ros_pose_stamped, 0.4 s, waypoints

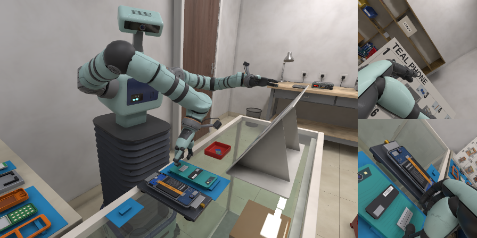R 520 -136 39, 0 0 -100, 13 -99 0, 24, tips 13 13 90, 13 65 91, 5 36 62. L 568 299 277, 40 -90 17, -91 -37 16, 81, tips 13 10 103, 18 -89 104, 3 -89 105. Base. Camera 889 -544 393, -65 67 -34, 71 70 2
right_pose: {position: {x: 0.5197, y: -0.1361, z: 0.0389}, orientation: {x: 0.998, y: 0.068, z: 0.000, w: 0.002}}
right_gripper: {position: 0.0245}
right_thumb: {thumb_x: 0.0129, thumb_y: 0.0135, thumb_z: 0.0903}
right_index: {index_x: 0.0134, index_y: 0.0646, index_z: 0.0910}
right_middle: {middle_x: 0.0050, middle_y: 0.0365, middle_z: 0.0624}
left_pose: {position: {x: 0.5677, y: 0.2991, z: 0.2772}, orientation: {x: 0.565, y: -0.306, z: 0.605, w: 0.470}}
left_gripper: {position: 0.0806}
left_thumb: {thumb_x: 0.0127, thumb_y: 0.0103, thumb_z: 0.1033}
left_index: {index_x: 0.0178, index_y: -0.0890, index_z: 0.1043}
left_middle: {middle_x: 0.0034, middle_y: -0.0895, middle_z: 0.1053}
base: {forward: 0.0000, left: 0.0000, turn_left: 0.000}

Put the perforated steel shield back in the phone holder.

right_pose: {position: {x: 0.5187, y: -0.1367, z: 0.0308}, orientation: {x: 0.998, y: 0.067, z: -0.001, w: 0.000}}
right_gripper: {position: 0.0246}
right_thumb: {thumb_x: 0.0130, thumb_y: 0.0131, thumb_z: 0.0903}
right_index: {index_x: 0.0132, index_y: 0.0648, index_z: 0.0910}
right_middle: {middle_x: 0.0049, middle_y: 0.0365, middle_z: 0.0626}
left_pose: {position: {x: 0.5670, y: 0.2986, z: 0.2775}, orientation: {x: 0.565, y: -0.307, z: 0.605, w: 0.470}}
base: {forward: 0.0002, left: 0.0000, turn_left: 0.000}
